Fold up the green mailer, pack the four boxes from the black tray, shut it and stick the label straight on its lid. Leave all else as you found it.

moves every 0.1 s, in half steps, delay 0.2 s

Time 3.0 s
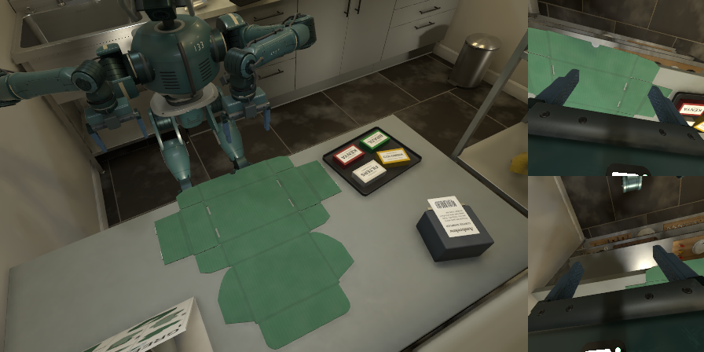C550 R389651416500600500589500545110e315609427 L481651416500600491591504541110e523608482

L502502444468518496500e509524499
L501498440463520497500e511526502
L503492436459522495500e511528502
L503486432454524491500e511532502
L501478430452526488500e511534502
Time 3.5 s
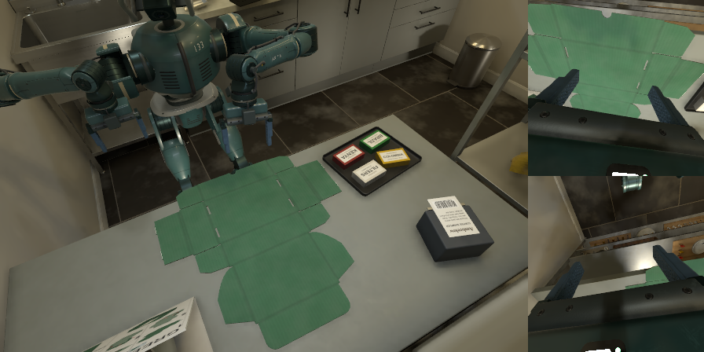C550 R389651416500600500589500545110e315609427 L481651402499593464596510524110e525614482

L499468430448528486500e512538503
L500456431446530483500e515542507
L498448440442530478500e512540506
L496436446437530474500e515546511
L493428456435530471500e511546509
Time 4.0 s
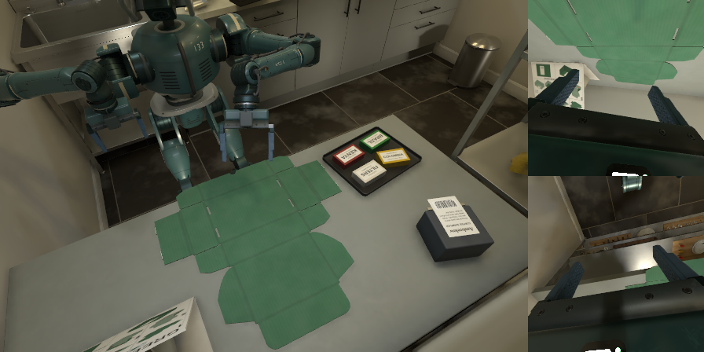C550 R389651416500600500589500545110e315609427 L482643384496568427600501496110e528624483

L493422466434528466500e513546511
Re498502501 L484428477434530463500e509548513
L469438488435532465500e511538515
L453466497442534470500e505532511
Re500498500 L436484504454538477500e501520504
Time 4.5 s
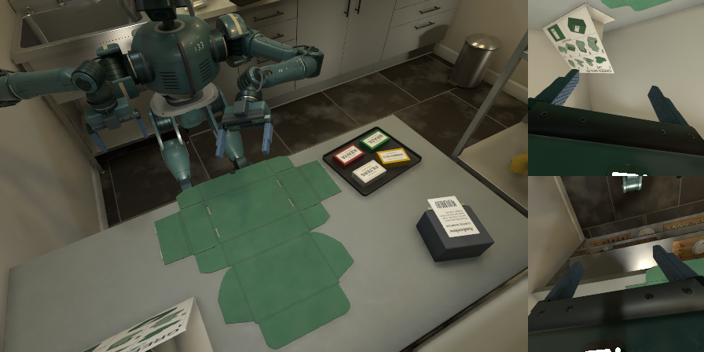C550 R389651416500600500589500545110e315609427 L478625375485519403591464479110e531635486

L425488512460544479500e500502500
L420486518464548477500e495498494
L417474528465550471500
L419480538467550467500
Re501502502 L425496547469552461500e492480489
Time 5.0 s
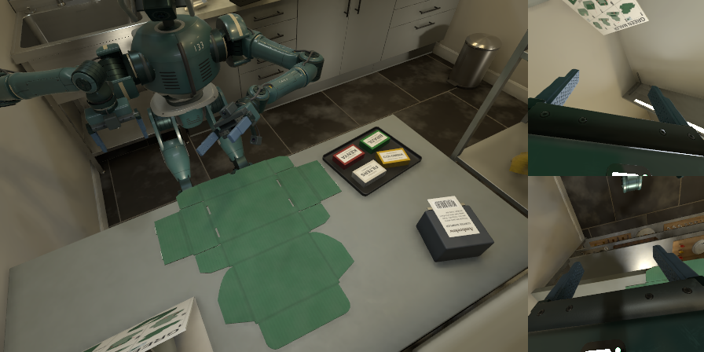C550 R389651416500600500589500545110e315608427 L460619377449488415568434468110e530636485

L433514553474552457500e491482487
L444540555482550451500e489482485
L458556555487548448500e490476490
L476572552495546445500e489476488
L493582549501542443500e488480487
